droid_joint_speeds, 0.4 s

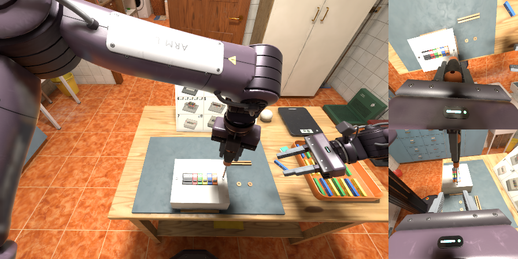R joints 121 95 -126 113 -60 50 -149, 381 -263 232, 1 86 -51, 100 -1 1, 46. L joints 125 -5 -109 92 -66 33 -9, 401 -102 248, 0 0 -100, -31 -95 1, 33. Torso joints 750. Base. Camera 134 -3 650, 67 1 -74, 1 -100 0

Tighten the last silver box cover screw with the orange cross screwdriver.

[0.00, 0.00, 0.00, 0.00, 0.00, 0.00, 0.00, 0.58, -0.10, 0.01, 0.10, -0.04, -0.15, -0.08, 2.11, 1.00, 0.001, 0.000, 0.000, 0.000]
